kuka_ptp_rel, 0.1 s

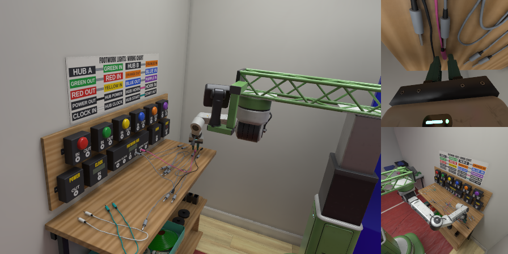R joints 89 78 -97 84 -126 75 -105, 724 -446 36, 12 -40 -91, 96 29 0, 20. Torso joints 419. Base. Camera 210 1095 753, 32 -89 -33, -92 -37 9

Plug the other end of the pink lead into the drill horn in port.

PTP_REL {A1 0.02, A2 -0.26, A3 -0.29, A4 -0.23, A5 -0.23, A6 -0.39, A7 0.01}
